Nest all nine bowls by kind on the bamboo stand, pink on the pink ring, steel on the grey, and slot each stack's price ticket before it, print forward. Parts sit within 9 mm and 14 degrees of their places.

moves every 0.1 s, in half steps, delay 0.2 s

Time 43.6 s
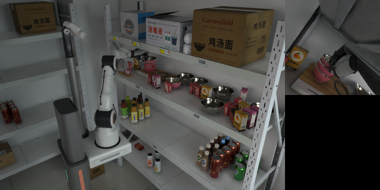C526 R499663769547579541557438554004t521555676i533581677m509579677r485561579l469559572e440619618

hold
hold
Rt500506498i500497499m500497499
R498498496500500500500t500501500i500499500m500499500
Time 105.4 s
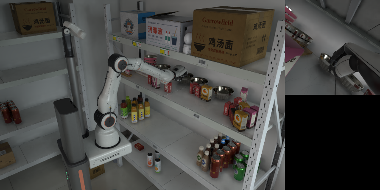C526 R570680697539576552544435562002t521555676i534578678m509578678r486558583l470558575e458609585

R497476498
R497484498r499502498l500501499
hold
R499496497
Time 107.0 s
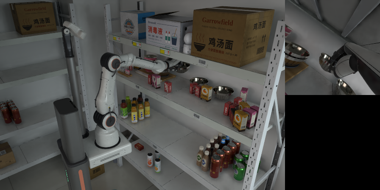C526 R559659706547571553545429555001t521555676i534578678m509578678r486561579l469559572e446606581

R435474551
R434480552503502499500
R438486550
R442492551502502501500
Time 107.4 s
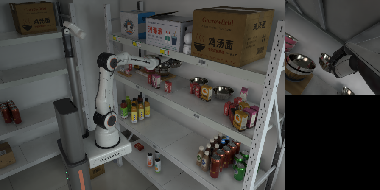C526 R545653717548569555545427552002t521555676i534578678m509578678r486561579l469559572e443605581

R445498550501504503500
R448504549498506503500
R454514544495508504500
R461528537492508504500
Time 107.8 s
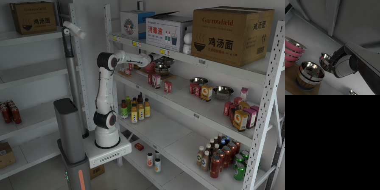C526 R533653729549569553548428551002t521555676i534578678m509578678r486561579l469559572e443606586

R472538524494508506500
R485544512495506504500
R494538501
R497528498
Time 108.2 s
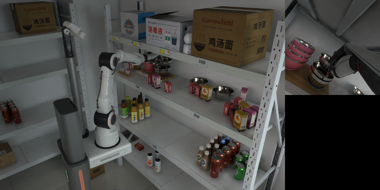C526 R526660736549574546553433551001t521555676i534578678m509578678r486561579l469559572e443608593

R499512497
R499502497
hold
hold
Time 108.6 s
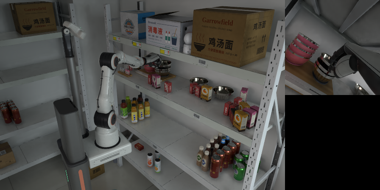C526 R525665737549574545554433551001t521555676i534578678m509578678r486561579l469559572e444608594

Rt501508498i499496499m500495498
Rt500501500i500499500m500499500
Rt500499500i500501500m500501500
Rt500498500i500501500m500501500
Rt500497500i500502499m500502499
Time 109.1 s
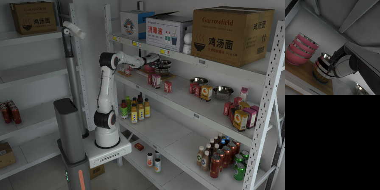C526 R525665737549574546554433551003t521555676i534579678m509580679r486561579l469559572e444608594

Rt500496500i500502499m500502499
Rt500490501i500508500m500508500r500498503l501498503
Rt500481501i500513501m500513500r500499505l501497504
Rt500478502r500495507l501497508
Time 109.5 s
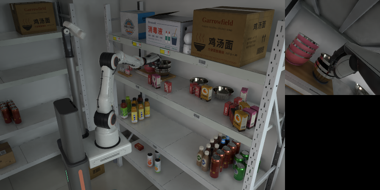C526 R525665737549574546554433551007t521554675i534583677m509583678r486561580l469559573e444608594

Rt500479501r500498508
Rt500482502r500500506
R501506498t500485502r500501505l500500502
Rt500487502r500500503l500500502
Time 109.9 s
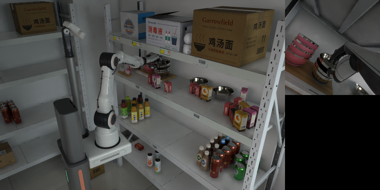C526 R525665736549574546554433551034t521539675i534594678m509594678r486557589l469556581e444608594

Rr500500503l501500503
Rt500491502r500500502
Rt500492502l501500502
R503500499
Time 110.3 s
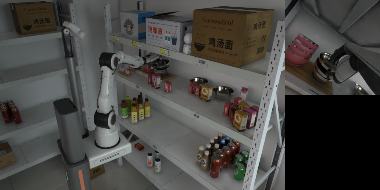C526 R525665736549574546554433551038t521535676i534594678m509594678r486558593l470556584e444608593

R501484498t500494502
R502466494500502500500
R506450487501504498500t500499502
R514446476503506495500t500507500
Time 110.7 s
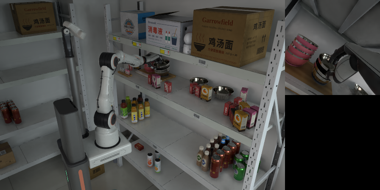C526 R525662736549574545554433551044t521529678i534594678m509594678r486558594l470556585e443608593

R528462461503510495500t500509499
R542480448505514496500t500508498
R556492437504518498500
R565500431501520498500
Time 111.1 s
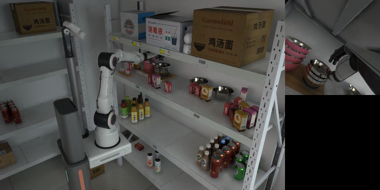C526 R531654729555572543556430545035t521537677i534594678m509594678r486558594l470556585e442607588

R571508425498522499500
R574512424498522499500
R575516423499524502500
R576518426499524502500
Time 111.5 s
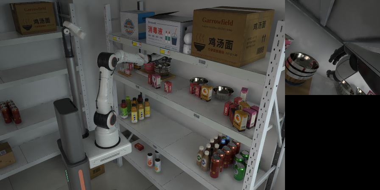C526 R547655713561571535561430536034t521539677i534594678m509594678r486558594l470556585e443606585

R576520426497524501500
R578524427496522502500
R576524428498522503500
R577526431499522504500
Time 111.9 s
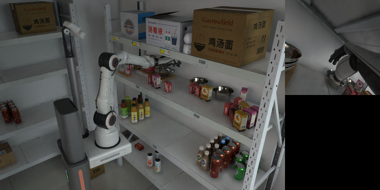C526 R564660697564573524568431526034t521539676i534594678m509594678r486558594l470556585e446606586

R574528436499520504500
R568530444497518505500
R555532457496516509500
R540532472496512509500
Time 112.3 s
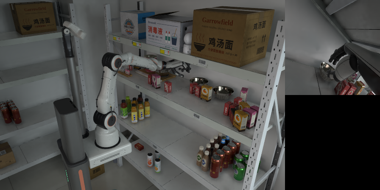C526 R580667683564576514574435517034t521539676i534594678m509594678r486558594l470556585e451608588

R523530484497508508500
R511522491
hold
R499500497
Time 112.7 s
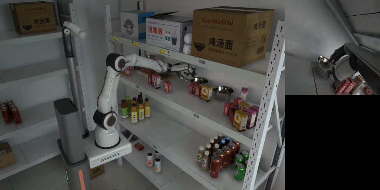C526 R586674679559580509579440513034t521539676i534594678m509594678r486558594l470556585e455610591

hold
hold
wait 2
R498510499t500503500i500494500m500495500
R497524501t500504500
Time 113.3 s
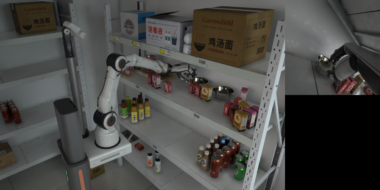C526 R586674679560580509579440513034t521539676i534594678m509594678r486558594l470556585e455610591

R497530501t500504500i500494500m500495500
R498524499t500504500i500494500m500495500
R498516499t500504500i500494500m500495500
R498506499t500504500i499493500m500495500
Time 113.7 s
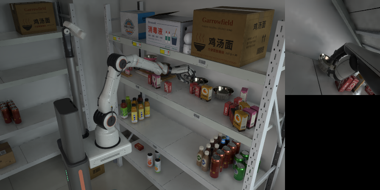C526 R586679680560580509579440513024t522543676i534587678m509589678r486558594l470556585e457611593

Rt500504500i499493500m500495500
R498498496499502502500t500504500i500498499m500495500
Rt500504500i500500499m500495500
R499498497500500500500t500504500m500494500
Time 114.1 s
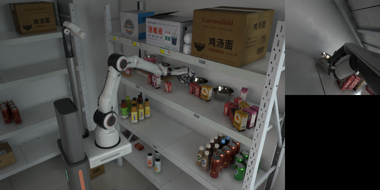C526 R586681680560580508579440513012t522548677i533579679m509582678r486558594l470556585e457611593

Rt499504500m500495500
Rt499504500m500498499
Rt500503499i500499500m500498499
Rt501508497i499496499m500495497r500500497l500500497
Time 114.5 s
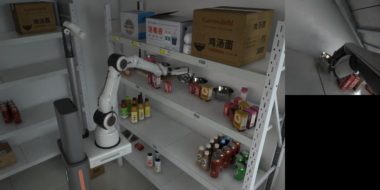C526 R586681680560580508579440513006t522552677i534580678m509577679r486558594l470556585e457611594

Rt501513495i499493498m499492496r500500496l501500496
Rt501514495m499491496r500500496
Rt501514495i499494498r500500496l501501496
Rr500500496
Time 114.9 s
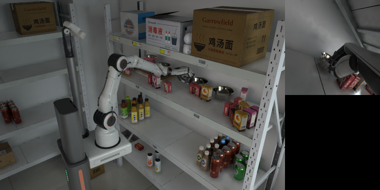C526 R586681680559580508579440513002t522554676i533578678m509577678r486557591l470556581e457611594

R499488497r500500496l501501497
R499480497r500501496l500501497
R498472496
R497470498r499501496l500501497
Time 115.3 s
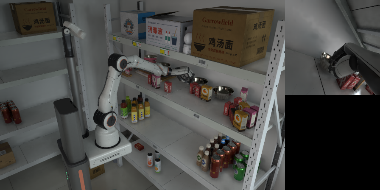C526 R586680680559580508579440513001t522554676i533578678m509576678r486557586l470557577e457611593

R497476498
R499486497r499501497l500501497
hold
R499496497r500502498
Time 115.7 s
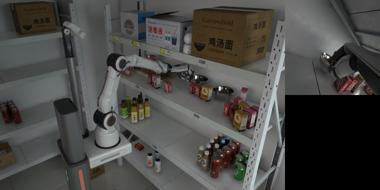C526 R586675680559580508579440513001t522554676i533578678m509576678r486558582l470558574e456610592

hold
hold
R493482500501498496500
R484466506502496494500
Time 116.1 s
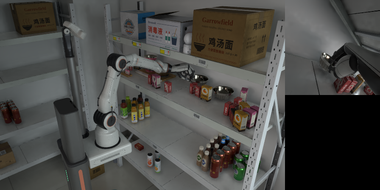C526 R586675680559580508579440513001t522554676i533578678m509576678r486560580l469559572e456610592

R468458515502494489500
R455460525503494488500
R441460538503490488500
R434458549501488488500
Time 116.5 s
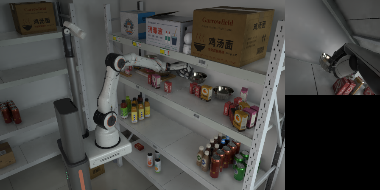C526 R582668683563577511575436515001t522554676i533578678m509576678r486560580l469559572e452609590

R429464553501486491500
R430466559503486492500
R429466561503486492500
R427468562502486494500
